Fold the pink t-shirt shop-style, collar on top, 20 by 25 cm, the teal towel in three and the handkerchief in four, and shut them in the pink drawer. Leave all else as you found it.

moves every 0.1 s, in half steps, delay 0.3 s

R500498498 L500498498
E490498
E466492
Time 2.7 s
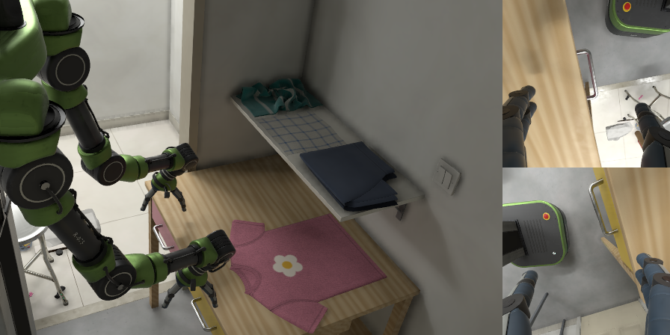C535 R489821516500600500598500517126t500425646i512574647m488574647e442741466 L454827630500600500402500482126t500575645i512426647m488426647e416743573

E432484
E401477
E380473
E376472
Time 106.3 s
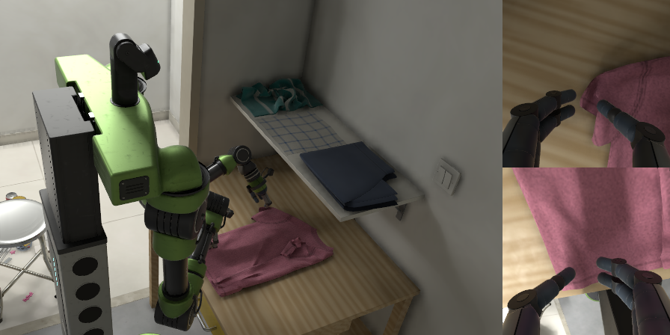C535 R497826588505600503534501406028t500477645i512522647m488522647e480801492 L547830652529592526561504420028t500523645i512478647m488478646e452796601

R476510512498498504500
R478510513500498504500
R481508511500498504500
R487504507
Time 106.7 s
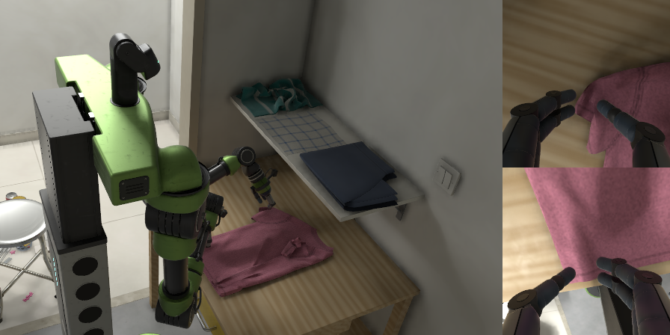C535 R491829591503600501535500406028t500477645i512522647m488522647e480801493 L550830652528592527561505421028t500523645i512478647m488478646e454796602

hold
hold
hold
R498504499 L500504500499500502500
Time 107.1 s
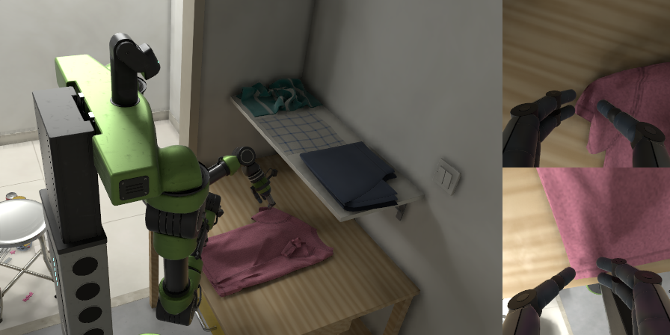C535 R488830593500600501536500407028t500477646i512522647m488522647e480801495 L550830652529592527561504421028t500523645i512478647m488478646e454796602

R498508499 L501508498497500505500
R497514501 L501512498496500507500
R499516502 L503514499496500507500
R499516502 L503516499496500507500
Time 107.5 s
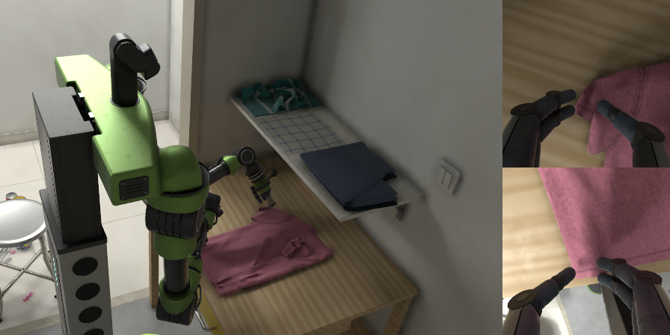C535 R488831593500600501536501407028t500477645i512522647m488522647e480801495 L550831652528592527561505421028t500523645i512478647m488478646e454796602

R497516501 L503516499495500506500
R497516501 L504516497495500506500
R497516501 L503516499495500506500
R497516501 L501514498496500507500
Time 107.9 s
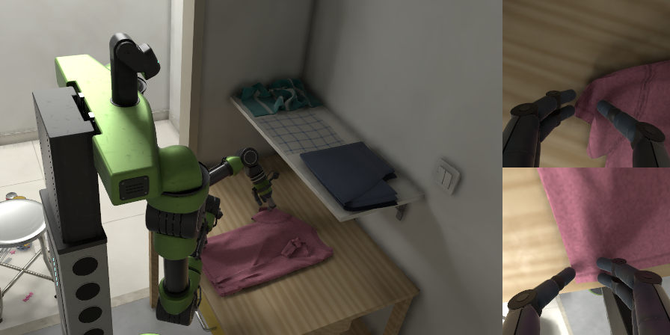C535 R488834594500600500536500407028t500477646i512522647m488522647e480801495 L550834652523594525561505421028t500523645i512478647m488478646e456795603

R497512501 L501512498497500505500
R497508501 L501506498498500504500
hold
hold
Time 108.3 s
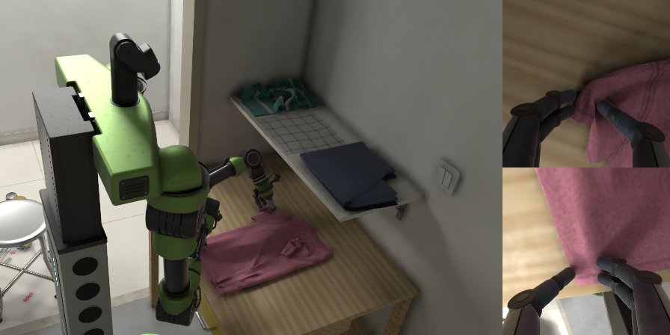C535 R487837594500600500536500407028t500477646i512522647m488522647e480801495 L551837652519596522561505421028t500523645i512478647m488478646e459794605

hold
Rt500502499i500499500m500499500 Lt500498500i500502500m500501500
Rt500507498i500495499m500496499 Lt500494498i500505499m500505499
Rt500511497i500492498m500493498 Lt500490497i500508498m500508498
R499502497500500500500t500510497i500491498m500492498 Lt500490497i500508498m500508498
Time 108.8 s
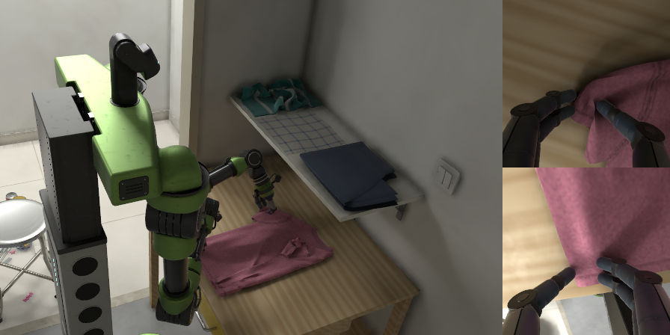C535 R487837595500600500536500407028t500477645i512522646m488522646e480801495 L551837652518596521561506421027t500522645i512478647m488478646e460793606

Rt500511496i500490497m500490498 Lt500493498i500506498m500507498
Rt500507498i500493498m500493499 Lt500500501i500501500m500501500
R498500499 Lm500499501
Ri500498500 Li500499501m500499501
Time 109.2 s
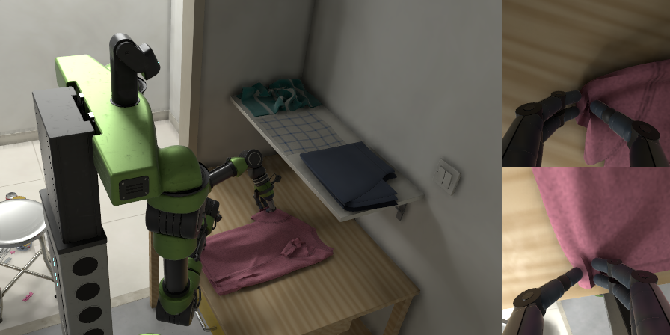C535 R487838595500600500536500407010t500488642i512514645m488515644e480801495 L551838652518596521561506421010t500513642i512486645m488485645e460793606

Ri500498500m500498500 Lt500499500i500501500m500501500
Lt500497499i500503500m500502500
Rt500503499i500497499m500496499 Lt500496498i500504499m500504499
Rt500508497i500493498m500493498 L499500497t500494498i500505499m500505499
Rt500511496i500491497m500491497
Rt500512494i500489496m500489496 Lt500496499i500504499m500504499
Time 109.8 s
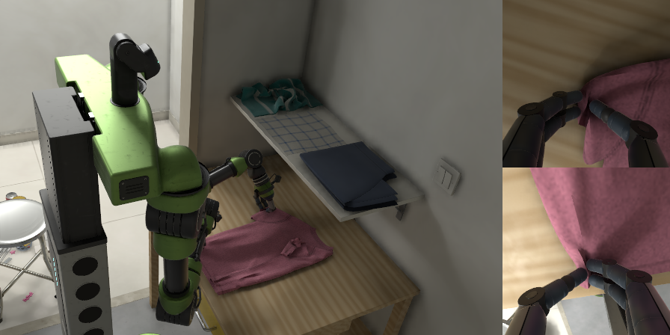C535 R487838595500600500536500407000t500493641i512509644m488510644e480801495 L551838652518596521561506421009t500512643i512487645m488486645e460793606

Rt500513494i500489496m500489496 Lt500497500
Rt500513493i500488495m500488495 Lm500503500
Lt500497500i500502500m500503500
Rt500514493i500488495m500488495 Lt500497499i500503500
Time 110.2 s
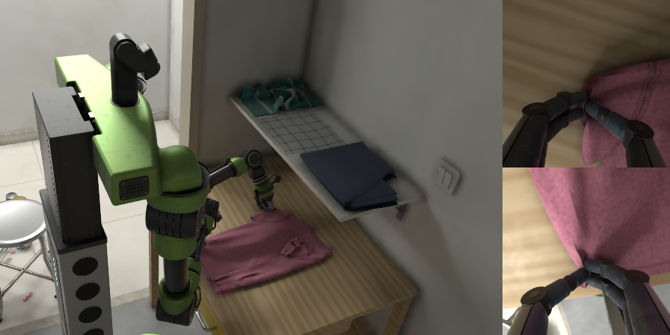C535 R487838595500600500536500407000t500496641i512506644m488507644e480801495 L551838652518596521561506421000t500507642i512493644m488491644e459793605

Li500504499m500504499
Lt500496499
Lm500504499
Ri500487494m500487494 Lt500494498i500505499m500505499
Lt500492496i500507497m500507497
Lt500489495i500509496m500510497
Rt500515492 Lt500487493i500511495m500511495
Lt500485492i500513494m500513495
Lt500483490i500514493m500514493
Lm500514494
hold
hold
hold
Lt500484491
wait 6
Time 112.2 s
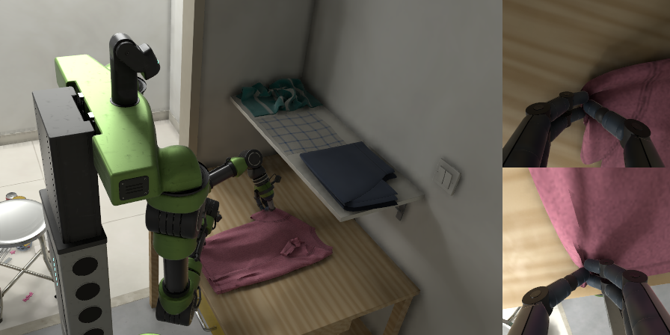C535 R487838595500600500536500407000t500496641i512506644m488507644e480801495 L551838652518596521561506421000t500505642i512495644m488493644e460793605

R502496496505500503500 L500492496502498496500
R501492494509500505500 L501484494501498494500
R502488492512500506500 L503474490502496492500t500487493i500508496m500513494
R502486492514500507500 L505470489504496493500t500493497i500503499m500508497
R503486490516500508500 L505468485505496491500t500497499i500500501m500505498
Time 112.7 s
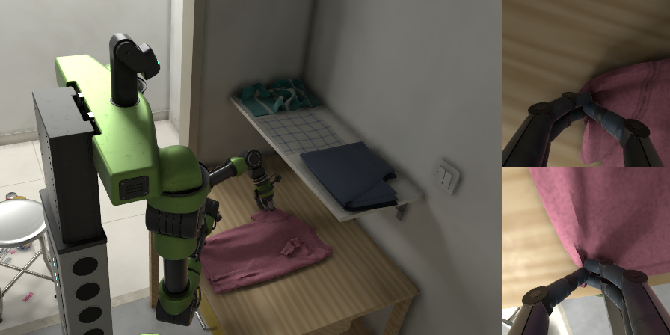C535 R487837595500600501536501407000t500496641i512506644m488507644e480801494 L551837652519596521561505421000t500504642i512498643m488493645e459793605

R504484488518500509500 L506468483505496491500
R507484486518500509500 L508468479503496490500
R508484484518500509500 L510466476503496490500t500496498i500502499
R507484481520500510500 L512466472504494488500
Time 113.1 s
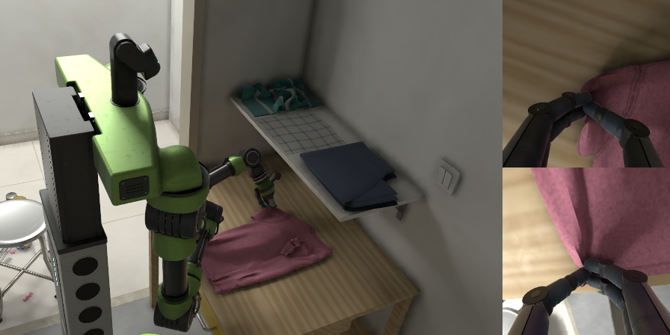C535 R488835594495599509536511407000t500496641i512506644m488506644e480801489 L552833650523595523563504422000t500504642i512497644m488493645e458794603

R508484479521500508500 L514466469505494489500
R509486478522500509500 L515468465505494489500
R510486476521500511500 L517468462504494488500
R510488476521500511500 L519470458504494488500
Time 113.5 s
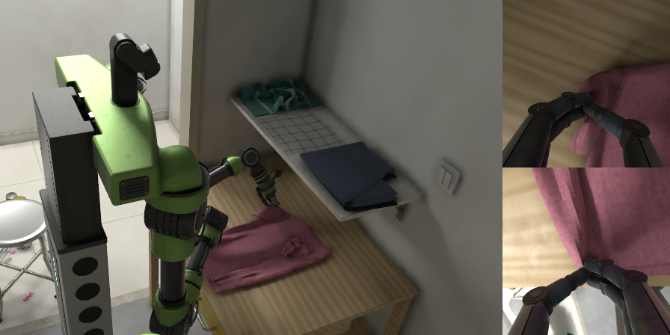C535 R489832591489597521535523409000t500496641i512506644m488506644e478801483 L554827646528592526565501424000t500504642i512497644m488493645e456796601

R511490474521500511500 L521472455505494487500
R511496474518500509500 L522474453506494488500
R510498476514500507500 L523478451505494487500
R510500476512500506500 L524482449505494487500
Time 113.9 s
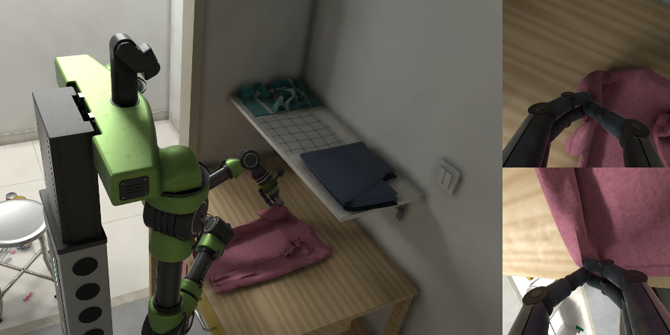C535 R491830588483592534533538413000t500496641i512506644m488506644e474800475 L557821640533590529568499427000t500504642i512497644m488493645e454797597

R510502476511500505500 L525486447504496488500
R509504478511500505500 L525490446506496496500
R507506481511500505500 L525494446507496504500
R507508481511500505500 L526498448507496508500
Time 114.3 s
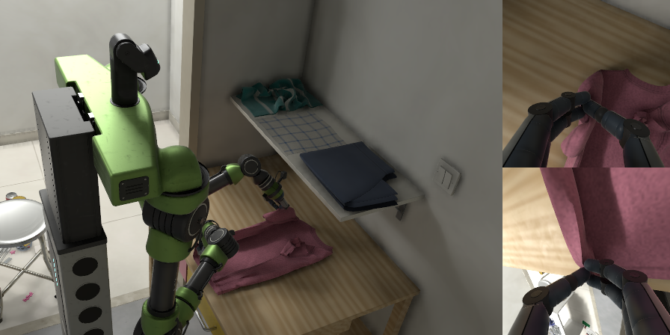C535 R493829583478588543530548418000t500496641i512506644m488506644e470799469 L562817631539586534571496430000t500504642i512497644m488493645e452798594

R506508483511500505500 L525500450506496510500
R505510487509500505500 L525504452506496510500
R504510488509500505500 L524508454506496510500
R503510490510500503500 L523512455506498510500
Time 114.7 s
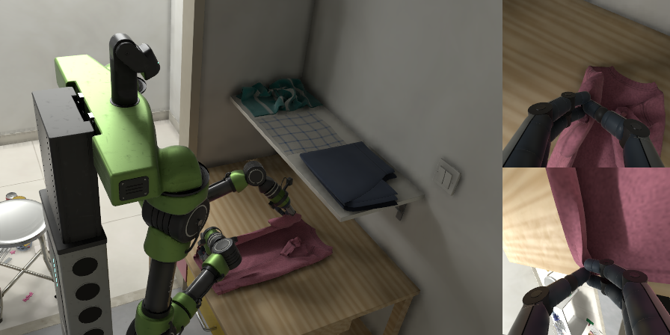C535 R494830580475583549528555421000t500496641i512506644m488506644e467798467 L567816622538584538573499432000t500504642i512497644m488493645e454797591

R502512492510500503500 L521516459506498510500
R501512494507500504500 L519518463506498510500
R500510496507500504500 L515520465506496510500
R499506497 L515522471506496510500
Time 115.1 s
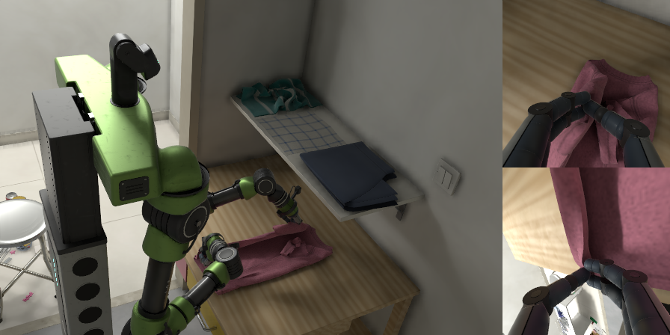C535 R496832578472580554527560425000t500497641i512506644m488506644e464798466 L572818613531585543574506433000t500504642i512497644m488493645e460796589

L514524473504496509500
L512524477504498509500
L508524479504498509500
L505524485505498507500
